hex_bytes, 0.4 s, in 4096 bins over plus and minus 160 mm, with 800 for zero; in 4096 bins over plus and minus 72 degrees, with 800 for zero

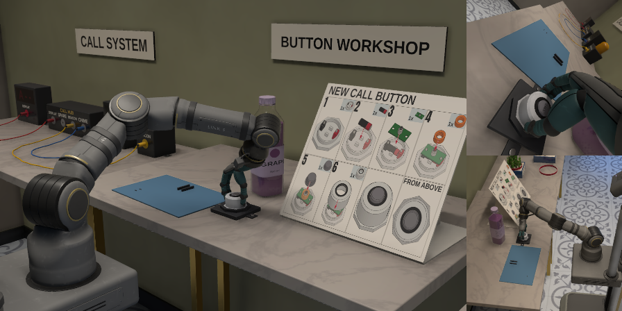R -2 476 1339, 1 100 0, -62 0 78, 45, tips 13 9 105, 20 66 105, 5 67 105. Base. Camera 513, 0 26 96, 100 1 0

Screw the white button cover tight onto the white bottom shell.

8098028077FE7FCCA1A02800800800800800800800800800800800800
